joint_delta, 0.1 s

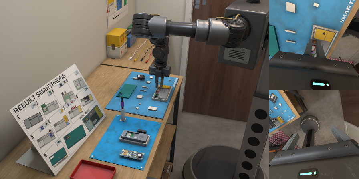R joints 169 17 -146 126 -31 49 -173, 376 -204 1234, 0 0 -100, 0 -100 0, 110. L joints 96 28 -123 121 -61 -10 -78, 420 215 862, 0 0 -100, -97 -25 0, 15. Torso joints 757. Camera -197 1481 1644, 45 -74 -50, -85 -53 0

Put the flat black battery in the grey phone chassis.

R499500499499500500499500 L512485511474490533510512
